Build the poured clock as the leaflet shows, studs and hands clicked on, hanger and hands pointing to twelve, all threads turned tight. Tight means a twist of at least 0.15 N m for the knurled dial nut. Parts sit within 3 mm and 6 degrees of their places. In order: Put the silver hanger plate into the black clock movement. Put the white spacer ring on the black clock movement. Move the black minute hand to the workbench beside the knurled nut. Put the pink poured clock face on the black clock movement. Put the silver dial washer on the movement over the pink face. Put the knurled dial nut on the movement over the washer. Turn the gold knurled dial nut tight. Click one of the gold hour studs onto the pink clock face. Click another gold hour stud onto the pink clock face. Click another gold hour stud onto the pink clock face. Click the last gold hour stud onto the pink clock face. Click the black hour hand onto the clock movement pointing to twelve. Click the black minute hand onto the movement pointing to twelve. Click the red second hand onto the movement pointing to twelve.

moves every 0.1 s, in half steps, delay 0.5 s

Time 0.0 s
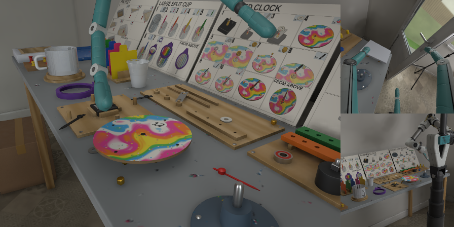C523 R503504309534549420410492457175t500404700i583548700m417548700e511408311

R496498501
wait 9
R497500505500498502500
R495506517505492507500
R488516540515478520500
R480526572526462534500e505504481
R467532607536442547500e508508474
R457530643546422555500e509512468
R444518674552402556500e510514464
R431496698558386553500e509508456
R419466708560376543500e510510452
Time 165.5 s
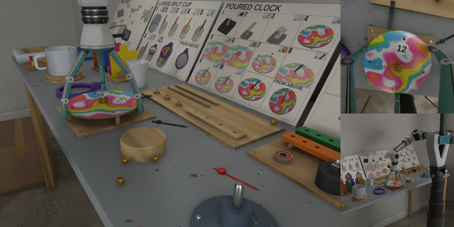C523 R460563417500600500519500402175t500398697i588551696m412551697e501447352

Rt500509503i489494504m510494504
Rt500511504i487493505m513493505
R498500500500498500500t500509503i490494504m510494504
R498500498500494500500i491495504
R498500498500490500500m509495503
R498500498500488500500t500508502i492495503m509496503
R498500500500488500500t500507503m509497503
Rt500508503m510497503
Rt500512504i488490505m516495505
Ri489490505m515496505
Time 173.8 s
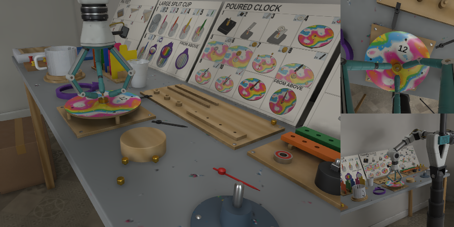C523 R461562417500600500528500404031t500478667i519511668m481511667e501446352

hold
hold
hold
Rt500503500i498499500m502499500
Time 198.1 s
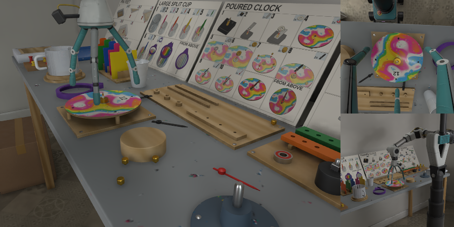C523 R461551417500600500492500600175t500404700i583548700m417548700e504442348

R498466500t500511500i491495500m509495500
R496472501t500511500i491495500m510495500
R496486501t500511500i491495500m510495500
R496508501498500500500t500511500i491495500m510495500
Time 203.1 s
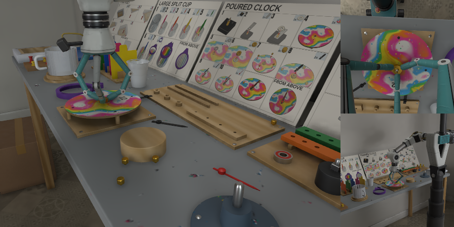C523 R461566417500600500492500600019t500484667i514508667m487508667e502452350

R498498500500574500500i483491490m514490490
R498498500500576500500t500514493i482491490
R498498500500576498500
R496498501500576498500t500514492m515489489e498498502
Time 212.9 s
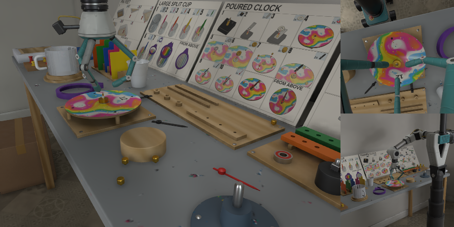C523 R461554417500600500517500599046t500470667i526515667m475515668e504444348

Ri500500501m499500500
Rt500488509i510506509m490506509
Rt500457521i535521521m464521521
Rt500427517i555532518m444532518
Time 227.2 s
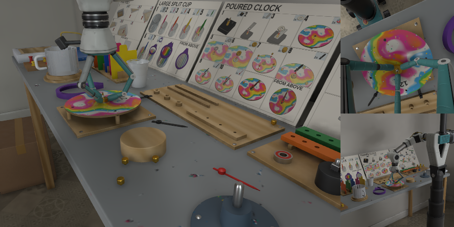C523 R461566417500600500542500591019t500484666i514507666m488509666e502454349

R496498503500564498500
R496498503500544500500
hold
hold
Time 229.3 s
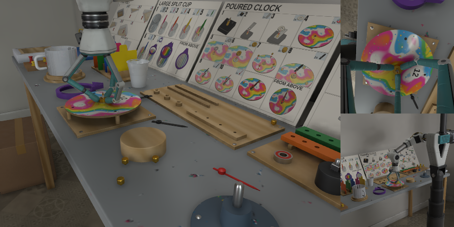C523 R461566417500600501598500520019t500484666i514507666m488509666e502455349

hold
hold
hold
R498498500500500500500
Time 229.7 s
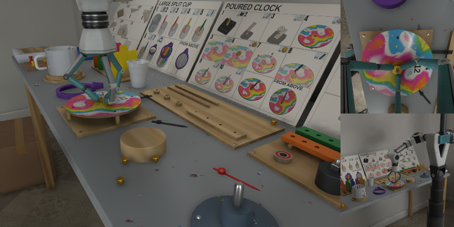C523 R461566417500600500600500498019t500484666i515507666m488509666e503455349

Rt500515493i477493486m515483488
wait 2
Rt500509495i485495492m510490493
Rt500502499i497499499m502498499
Rt500499500i501500500m499500500
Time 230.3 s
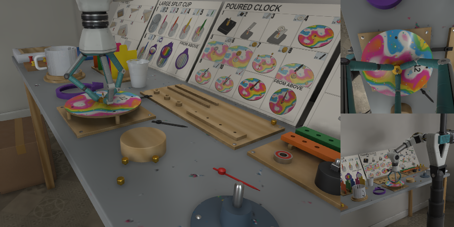C523 R461566417500600500600500496019t500484666i515507666m488509666e503455349

Rt500499500i501501500m499501500
Rt500498500i501501500m499501500
Rt500498500i502501500m498501500
Rt500495500i504503500m495503500
Ri503503500m495502500
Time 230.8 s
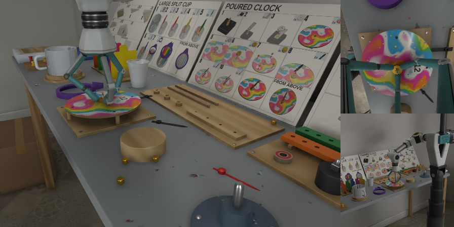C523 R461566416500600500600500496021t500483667i516507667m487509667e503455349

Rt500498500
Rm499499500
R496498501
R496496503
R497494505500502500500
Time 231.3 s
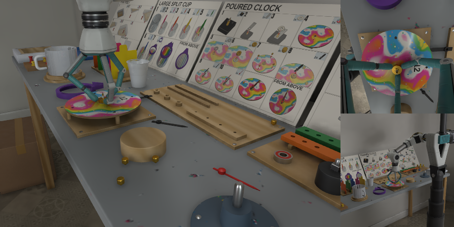C523 R461566417500600500600500496030t500478667i519510667m483512667e503455349

hold
hold
hold
R500482486506500497500
R505468471513500492500
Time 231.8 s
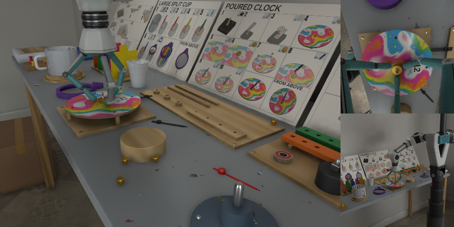C523 R461565417500600500600500496033t500477667i520511667m481511667e503455349

R511464445522500486500
R514470423532500483500
R518480404537500480500
R522486389541500479500
R524492376537500480500
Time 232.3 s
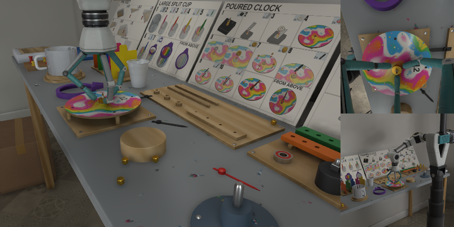C523 R461564417501600501600499495033t500477667i520511667m481511667e504453347

R527494368534500482500
R528494366524502488500
R532494365
R534494365504502497500
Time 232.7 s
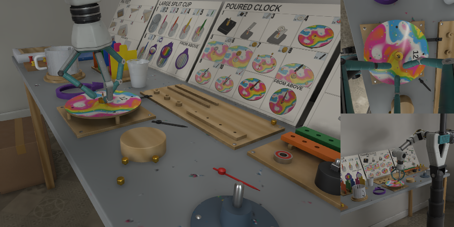C523 R464560406510598518599491494033t500477667i520511667m481511667e511445335

R535496367494502501500e522486350
R537498368485500507500e512484340
R536500372476502512500e503494333
R535504383466502518500e492508343
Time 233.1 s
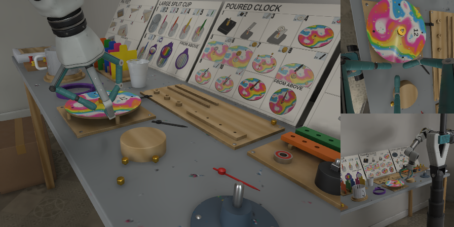C523 R470559387518592534598483492033t500477667i520511667m481511667e518445316

R532512397461502521500e490510376
R529524416457500523500e488526415
R523536433457500523500e492530455
R515546455466500518500
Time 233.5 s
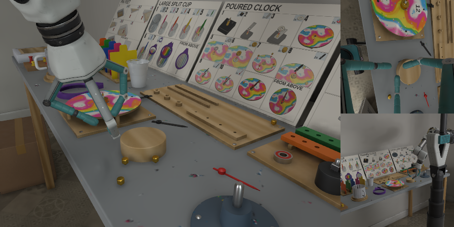C523 R476559366518593532598484491033t500477667i520511667m481511667e520443293

R508546474476500512500
R502536488
hold
hold
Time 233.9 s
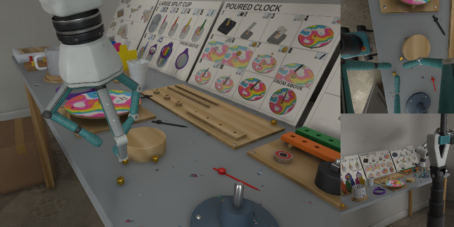C523 R480562349508599513600493493033t500477667i520511667m481511667e519446277

hold
hold
R500506500t500502500i498499500m502499500
R502512500502500502500t500504500i496498500m504498500
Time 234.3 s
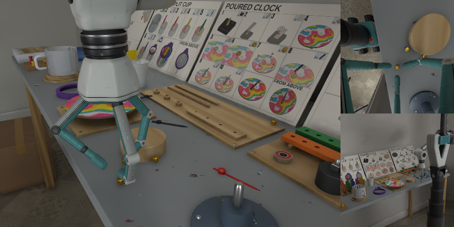C523 R482568344501600500600499493033t500477667i520511667m481511667e519450279

R502518500t500504500i496498500
R502518500t500504500i496498500m504498500
R500516500t500502499i498499499m502499499
R498514502t500506497i493496497m507496497
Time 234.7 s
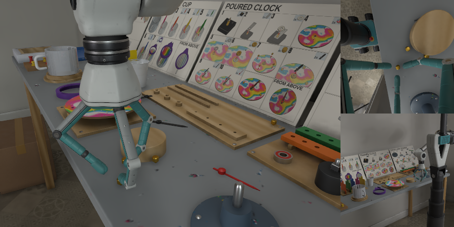C523 R482569343501600499600499493033t500477667i520511667m481511667e519450279

Rt500501500i499499500m501499500
Rt500503500i496498499m504498499
Rt500498502i503502502m497501502
hold
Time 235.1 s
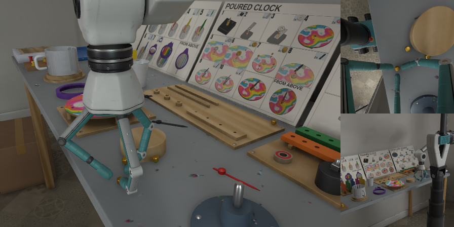C523 R482572343500600500600500493021t500483667i514508667m486509667e519452278

hold
Rt500503501i497498501m503499501
R498498500t500504500m504498500
Rt500505500i496498500m504498500
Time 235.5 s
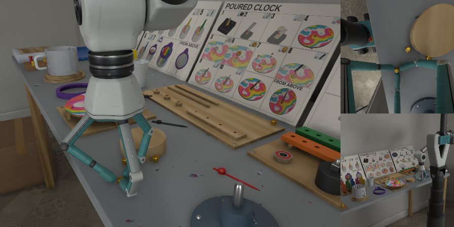C523 R482574344500600500600500493013t500486666i511506666m489506666e519453279

Rt500505500i495497500m504497500
Rt500499500m500500501
Rt500501498i498499498m502499498
Rt500505497i496497496m506497496
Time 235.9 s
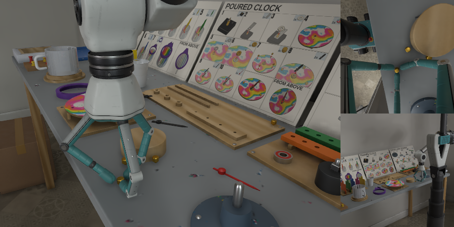C523 R482574344500600500600500493013t500487668i511506668m489506667e519453279

Rt500506497i495497496m507496496
hold
Rm505496497
hold
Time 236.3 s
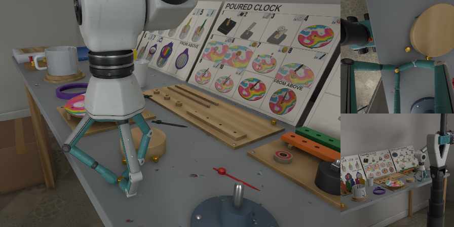C523 R482573344500600500600500493010t500488667i508505668m490506668e519453279

hold
R497478505
R494460515
R487446547
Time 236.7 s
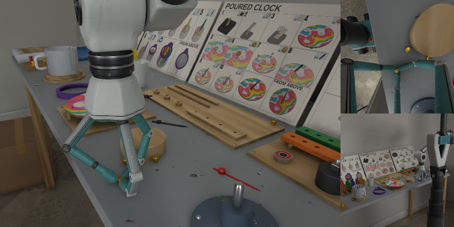C523 R482574344500600500600500493008t500490667i509505667m491505667e519453279

R481446580i494497497m506496496e508478572
R474456612
R469466631t500505497i494496496
R466476639
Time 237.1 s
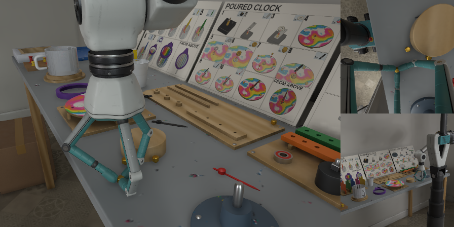C523 R482572344500600500600500493008t500490667i509505667m491505667e519452279

R465482642m507495495
R465486644e483510631
R467490641e477508628
R467490633e473510616
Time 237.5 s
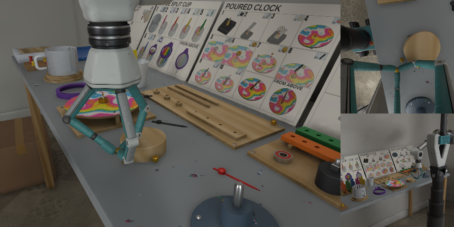C523 R480565355500600500600500493008t500490667i508505667m491505667e520449287

R470490623
R474492600
R480492576
R488496549t500506497i493496496m508495495
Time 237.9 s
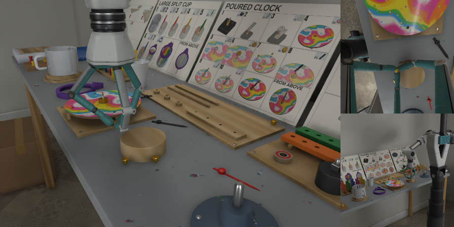C523 R475562380500600500600500493008t500490666i508505667m491505667e518451314

R492496526
hold
hold
hold
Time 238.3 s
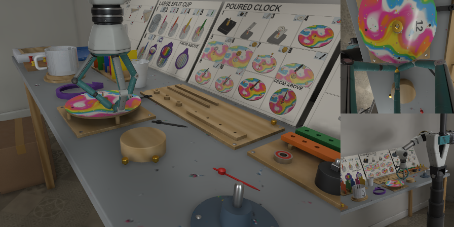C523 R471561397500600500600500493008t500490666i508505667m491505667e514452328

R498506500
R498514502
R498522502
R496522503
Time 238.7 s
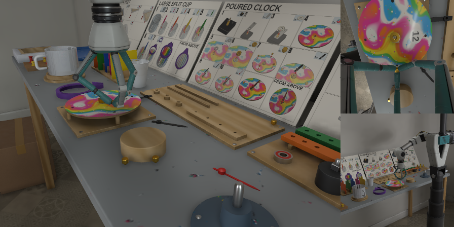C523 R471561400500600500600500493008t500490666i508505667m491505667e513453331

R496520503
R496516501
hold
R498506500
hold
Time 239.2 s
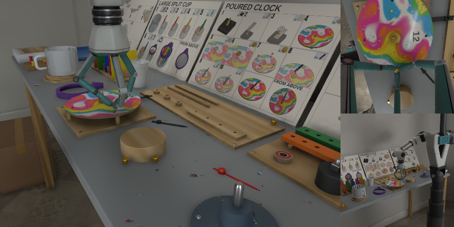C523 R471563400500600500600500493008t500490666i508505667m491505667e513455331

hold
hold
hold
hold
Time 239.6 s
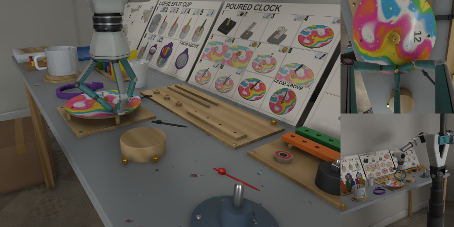C523 R471566400500600500600500493008t500490666i508505667m491505667e512456331

hold
R498500498
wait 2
Rt500504498i495497497m506496496
Rt500501499i498499499m502498498
Rt500499500i501500500m499500500
Rt500499500i501501500m499501500
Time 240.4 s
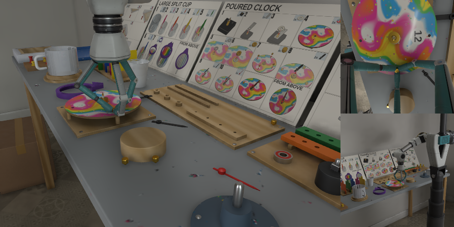C523 R471566400500600500600500493008t500490666i508505667m491505667e512456331

Rt500498500i502501500m498501500
Rt500497500i502501500m498501500
Rt500496500i502501500m497501500
Ri502501500m498501500
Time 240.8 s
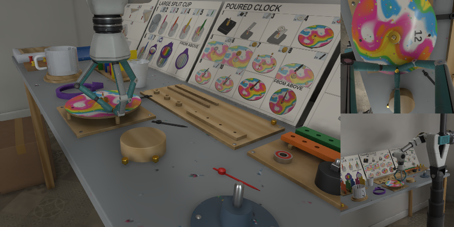C523 R471566400500600500600500493009t500489666i509505667m491505667e512456331

hold
Rt500499501
R496494501
R496488501
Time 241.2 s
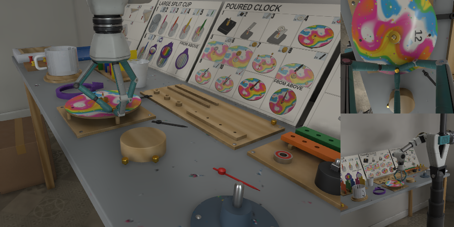C523 R471566400500600500600500493014t500487666i511506667m488506667e512456331

R498482500
R498480500t500501500i501501500
R498482500
Rt500500501m499501501
hold
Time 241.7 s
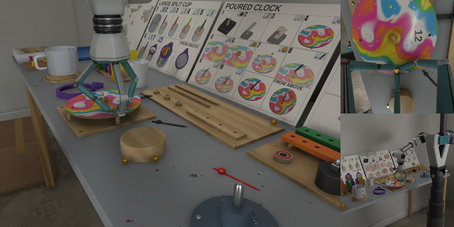C523 R471566400500600500600500493018t500484667i512507667m487507667e512456331

hold
Ri500500501
hold
hold
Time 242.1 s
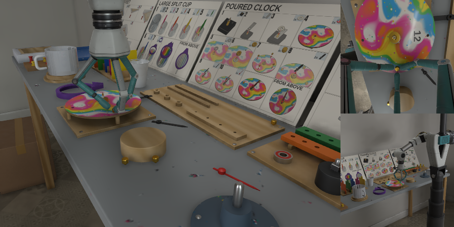C523 R471564400500600500600500493018t500485667i513508667m487507667e513455331

Rt500505500i496497500m505497500
Ri495497500
Rt500505500i495497500m505497500
Rt500505500i495497500m505497500
R498500500t500505500i495497500m505497500
R498504500t500505500i495497500m505497500
R498508500t500502499i498499499m502499499
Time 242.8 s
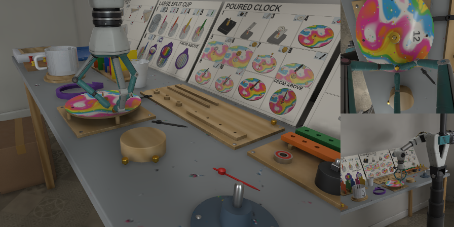C523 R471563400500600500600500493013t500487668i511506668m489506668e513454331

R496510501t500504498i496498497m504498497
R498512500t500506496i493496495m507496495
R498514500t500508496i490494494m510494494
R498518500
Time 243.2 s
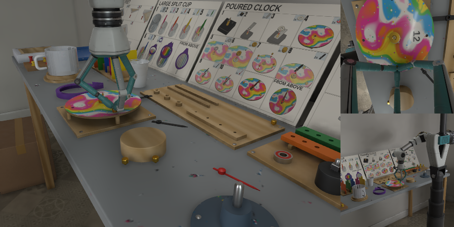C523 R471563400500600500600500493001t500493668i506503668m494503668e513454331

R498520500
R500522500
R498500502
R500498500
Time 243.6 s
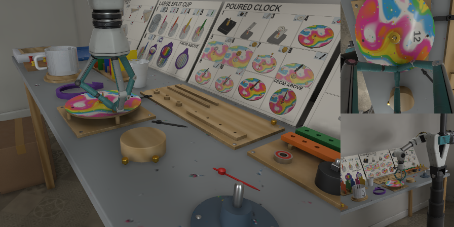C523 R471564400500600501600500493000t500495666i505502667m495503667e513455331

hold
Ri491495495
hold
hold
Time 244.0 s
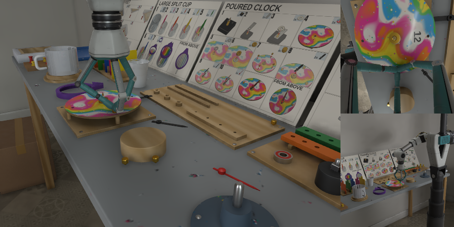C523 R470565400500600501600500493000t500496665i505503666m496503666e512456331

R498498498500500498500
R497476496507502493500t500505497i493496496m507496496
R499448494516506485500t500498499i500500498m500500498
R509420490530514475500t500491501i507504500m493504500
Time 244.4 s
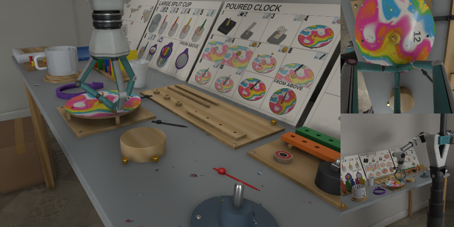C523 R471564400500600500600500493000t500495666i505502667m496503667e512455331

R528410487545520464500t500490501i509505500m491505501
R560426484556526458500
R592450483560528460500
R615472485559532466500t500499500
R630488487557532474500
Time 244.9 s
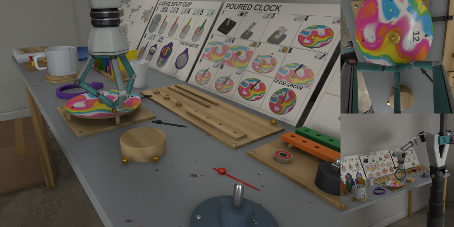C523 R471561400504600505600496492000t500493666i506503667m495503666e514450329

R636496488550534484500
R638500487541534493500e515528382
R642498489533534503500e508518389
R642498491526534510500e505508398
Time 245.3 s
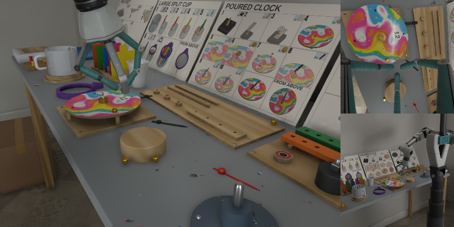C523 R482550399526592530595481476019t500484667i514508667m487508668e518443318

R644498490521534517500e500502413
R646498490515534520500e499494431
R649498492509534527500
R649496494499534533500
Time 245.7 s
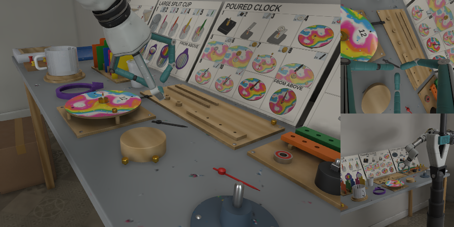C523 R502548398539580545588481457019t500484667i514508667m487508668e520447304

R651494495488534540500
R650494499479534544500
R639508505471532547500
R621528508466530550500
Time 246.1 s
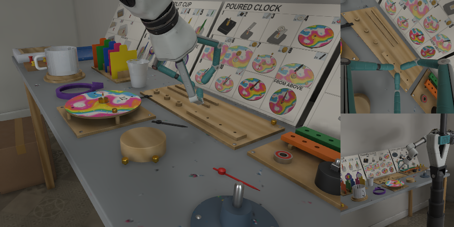C523 R524548397542578547580494440019t500484667i514508667m487508668e520448291

R587552510462526551500
R555568511459524547500
R526576512462520541500
R508570509472514529500
